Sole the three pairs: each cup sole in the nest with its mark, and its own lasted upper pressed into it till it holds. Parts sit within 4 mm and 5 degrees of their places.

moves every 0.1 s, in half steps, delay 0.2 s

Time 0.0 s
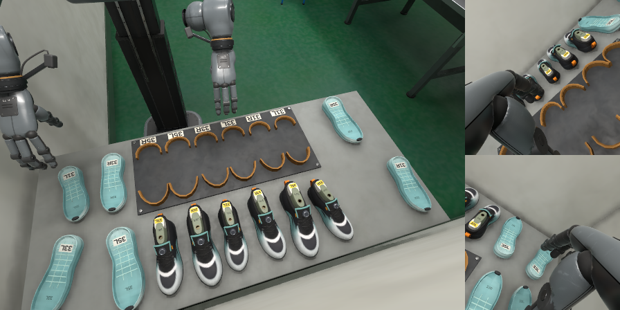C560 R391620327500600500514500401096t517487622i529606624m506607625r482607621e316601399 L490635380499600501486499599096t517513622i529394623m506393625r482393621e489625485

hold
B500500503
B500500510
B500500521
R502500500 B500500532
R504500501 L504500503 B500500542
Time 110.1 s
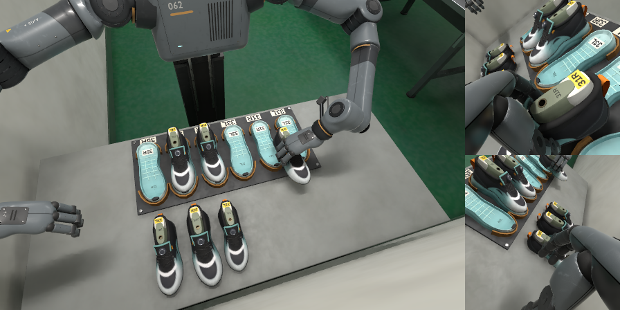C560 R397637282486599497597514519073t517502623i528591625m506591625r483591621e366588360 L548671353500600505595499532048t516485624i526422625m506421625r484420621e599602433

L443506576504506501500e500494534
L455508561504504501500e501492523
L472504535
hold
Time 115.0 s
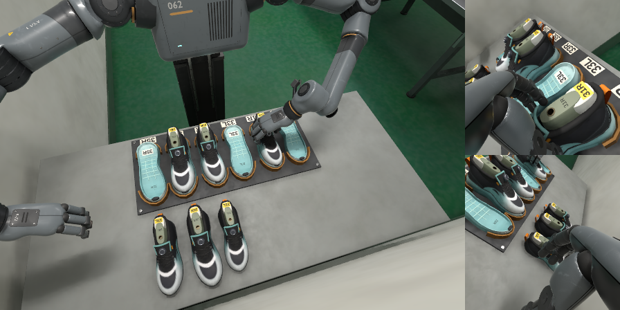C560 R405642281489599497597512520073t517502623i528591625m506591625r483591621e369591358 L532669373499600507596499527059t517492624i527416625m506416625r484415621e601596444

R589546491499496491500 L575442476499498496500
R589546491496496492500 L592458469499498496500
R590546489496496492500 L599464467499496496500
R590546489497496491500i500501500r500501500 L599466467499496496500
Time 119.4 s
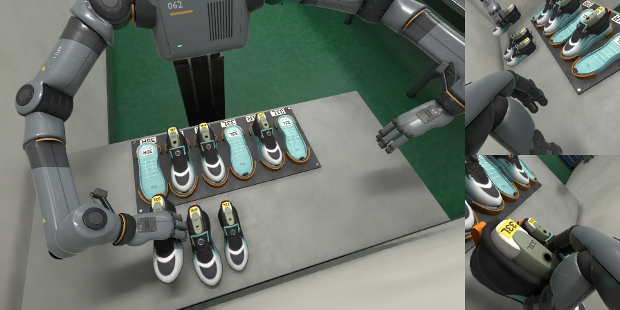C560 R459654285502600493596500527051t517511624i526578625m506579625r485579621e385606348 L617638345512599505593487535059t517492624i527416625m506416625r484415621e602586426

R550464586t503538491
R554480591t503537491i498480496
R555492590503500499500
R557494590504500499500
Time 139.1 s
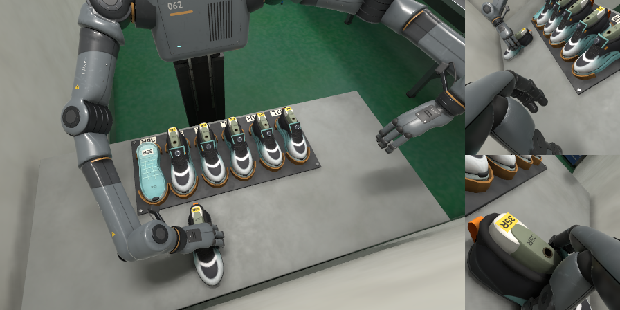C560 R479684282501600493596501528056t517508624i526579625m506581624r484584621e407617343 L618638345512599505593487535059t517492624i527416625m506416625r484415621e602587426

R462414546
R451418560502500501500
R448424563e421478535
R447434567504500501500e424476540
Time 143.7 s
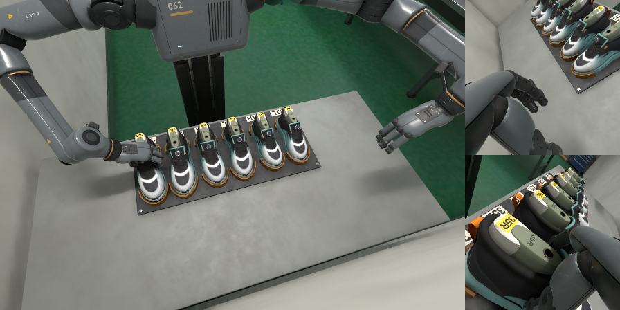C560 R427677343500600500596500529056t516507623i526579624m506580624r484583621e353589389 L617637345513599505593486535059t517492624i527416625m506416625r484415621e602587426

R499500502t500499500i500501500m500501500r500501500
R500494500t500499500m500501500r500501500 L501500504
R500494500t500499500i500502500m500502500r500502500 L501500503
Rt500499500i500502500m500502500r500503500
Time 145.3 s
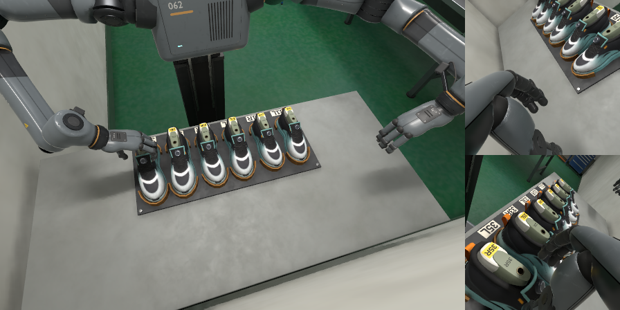C560 R423656341500600499596500529066t517505623i527588625m506588625r484588621e351574395 L618638345513599505593486535059t517492624i527416625m506416625r484415621e602587426

R433444467
R442454472
R464472482501500503500
R485490493
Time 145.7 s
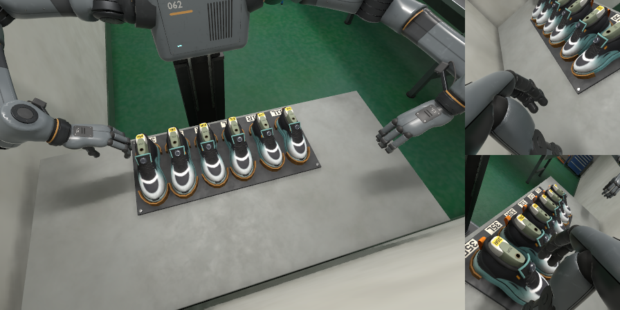C560 R410644336501600499596500529066t517505623i527588625m506588625r484588621e350577400 L617637345513599505593486535059t517492624i527416625m506416625r484415621e602587426

hold
hold
hold
hold
hold
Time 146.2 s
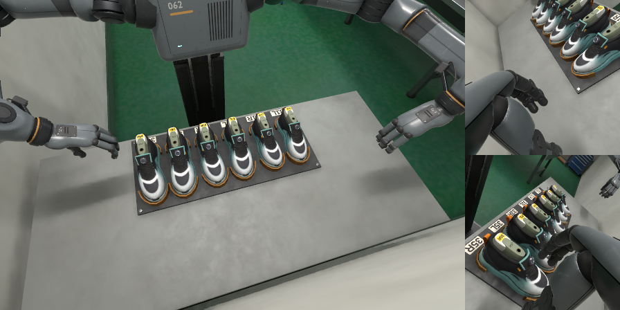C560 R405640333500600500596500529066t517505623i527588625m506588625r484588621e350577400 L618638345513599505593486535059t517492624i527416625m506416625r484415621e602586426

R501500498
hold
hold
hold
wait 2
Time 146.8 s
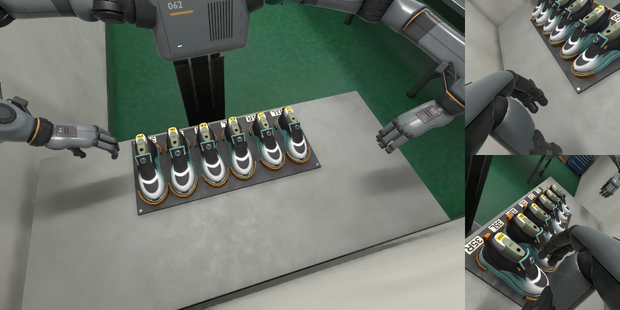C560 R405640333500600500596500529066t517505623i527588625m506588625r484588621e350577400 L618638345513599505593486535059t517492624i527416625m506416625r484415621e602586426

hold
hold
hold
hold
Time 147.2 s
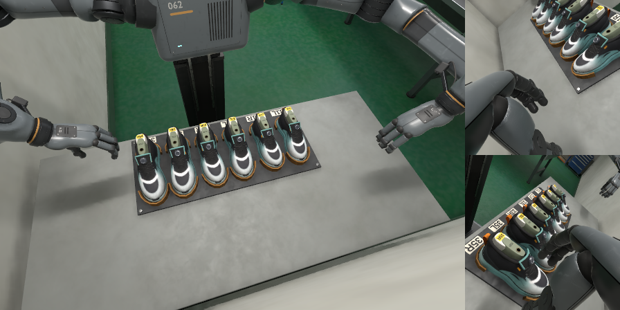C560 R405640333500600500596500529066t517505623i527588625m506588625r484588621e350577400 L618638345513599505593486535059t517492624i527416625m506416625r484415621e602586426

hold
hold
hold
hold
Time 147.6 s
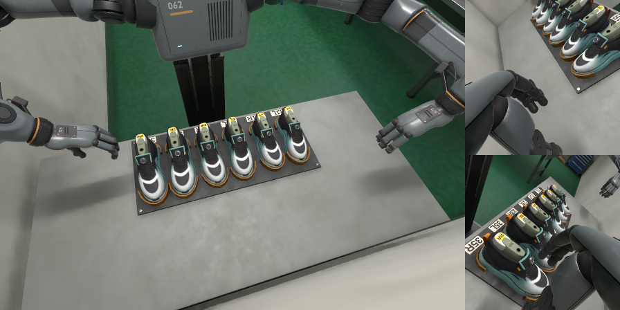C560 R405640333500600500596500529066t517505623i527588625m506588625r484588621e350577400 L618638345513599505593486535059t517492624i527416625m506416625r484415621e602586426

done
